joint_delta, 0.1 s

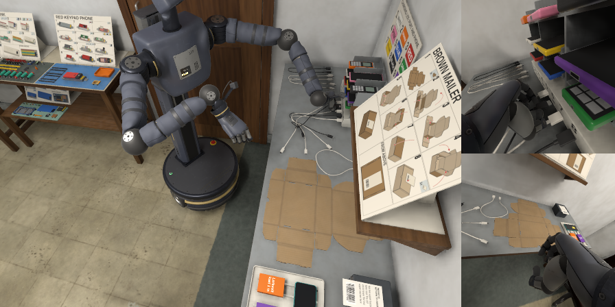R joints 73 37 -67 117 -130 88 -106, 529 -76 987, 0 17 -99, 100 2 0, 13, tips 17 28 106, 17 67 108, 6 43 74, -10 40 66, -22 39 60. L joints 82 41 -122 61 -123 85 -16, 593 533 794, 29 36 -89, 52 -84 -17, 4, tips 19 -33 106, 18 -59 107, 7 -45 63, -10 -44 56, -22 -42 51. Torso joints 662. Base. Camera 1079 -580 1804, -50 40 -77, 68 73 -6

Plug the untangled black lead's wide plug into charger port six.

R500500500498500499499501t500499500i500501499m500500500r500500500l500500500 L499500500499499498503496t500486492i502514493m500500500r500500500l500500500 B500500500
